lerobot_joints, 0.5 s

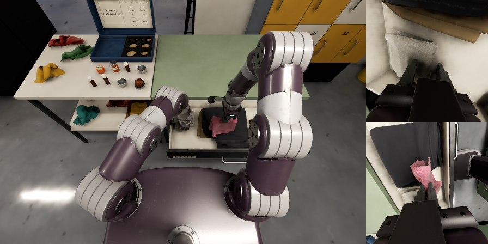R joints 3 35 13 112 0 20 87, 422 -206 239, 0 0 -100, -100 0 0, 9. L joints -28 78 12 72 -73 9 10, 508 -11 29, 30 1 -96, -96 -1 -30, 52. Torso joints 743. Base. Head 0 60. Camera 10 -1 929, 50 0 -87, 0 -100 0
{"right_j1.pos": 2.6, "right_j2.pos": 34.8, "right_j3.pos": 12.9, "right_j4.pos": 111.6, "right_j5.pos": 0.0, "right_j6.pos": 20.3, "right_j7.pos": 87.5, "right_grip.pos": 9, "left_j1.pos": -27.8, "left_j2.pos": 78.4, "left_j3.pos": 11.6, "left_j4.pos": 72.3, "left_j5.pos": -73.4, "left_j6.pos": 8.7, "left_j7.pos": 10.3, "left_grip.pos": 55, "t1.pos": 742.7, "forward.pos": 0.0, "left.pos": 0.0, "turn_left.pos": 0.0, "pan.pos": 0.0, "tilt.pos": 60.1}

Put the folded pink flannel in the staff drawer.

{"right_j1.pos": 2.7, "right_j2.pos": 34.8, "right_j3.pos": 12.9, "right_j4.pos": 111.6, "right_j5.pos": 0.1, "right_j6.pos": 20.3, "right_j7.pos": 87.7, "right_grip.pos": 5, "left_j1.pos": -25.8, "left_j2.pos": 78.1, "left_j3.pos": -10.9, "left_j4.pos": 91.3, "left_j5.pos": -15.4, "left_j6.pos": 14.1, "left_j7.pos": -49.1, "left_grip.pos": 55, "t1.pos": 742.7, "forward.pos": 0.0, "left.pos": 0.1, "turn_left.pos": 0.0, "pan.pos": 0.0, "tilt.pos": 60.1}
